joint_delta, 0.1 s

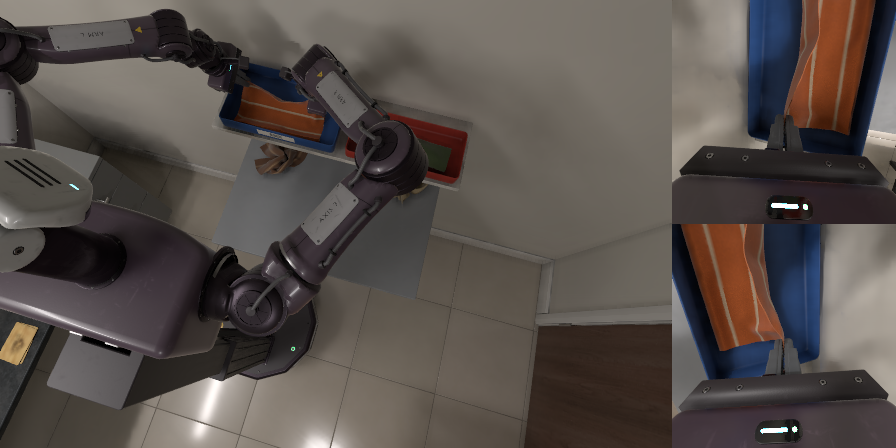R joints 114 31 -126 89 -50 5 59, 631 -151 1185, 37 11 -92, 93 1 38, 2. L joints 109 26 -118 87 -50 5 62, 629 76 1184, 36 -20 -91, -93 0 -37, 2. Torso joints 942. Base. Camera 62 -351 2041, 27 8 -96, 28 -96 0

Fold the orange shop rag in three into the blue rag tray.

R505499504495496504497501 L507498503495494504497501 B500500500
